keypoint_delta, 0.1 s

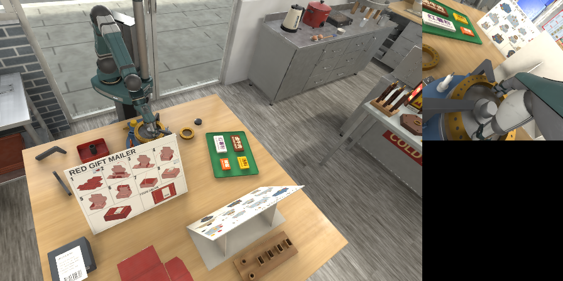R -195 895 799, -4 100 -3, 61 0 -79, 85, tips 15 6 127, 24 106 124, 6 105 126. Base. Camera 1007, 10 76 64, 99 -13 0

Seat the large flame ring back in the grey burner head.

R499503501494501509507500491t502450476i499520489m500535485 B500500500
